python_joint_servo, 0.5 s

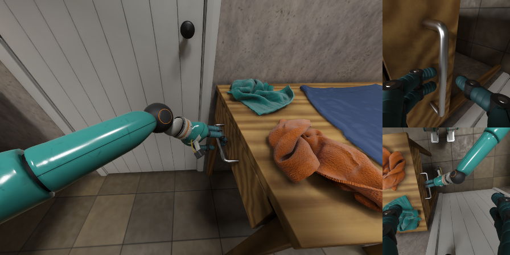R joints 109 28 -54 76 98 -113 -15, 439 23 1171, 1 0 -100, 0 100 0, 126, tips 0 -75 146, 12 74 147, -12 74 147. L joints 40 12 -39 67 61 -45 -55, 499 -87 715, 25 -71 -66, -3 67 -74, 28, tips 0 23 145, 12 -22 146, -12 -22 146. Torso joints 483. Base. Head 0 40. Camera 193 0 1048, 77 0 -64, 0 -100 0
right.servo_j([1.904, 0.487, -0.943, 1.328, 1.717, -1.967, -0.257])
right.gripper.move(0.126)
right.move_thumb(0.000, -0.075, 0.146)
right.move_index(0.012, 0.074, 0.147)
right.move_middle(-0.012, 0.074, 0.147)
left.servo_j([0.706, 0.204, -0.683, 1.177, 1.064, -0.786, -0.967])
left.gripper.move(0.028)
left.move_thumb(0.000, 0.023, 0.145)
left.move_index(0.012, -0.022, 0.146)
left.move_middle(-0.012, -0.022, 0.146)
torso.move(0.483)
base.move(0.000, 0.000, 0.000)
head.move(0.001, 0.699)

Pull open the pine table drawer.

left.servo_j([0.725, 0.169, -0.687, 1.106, 1.076, -0.759, -1.001])
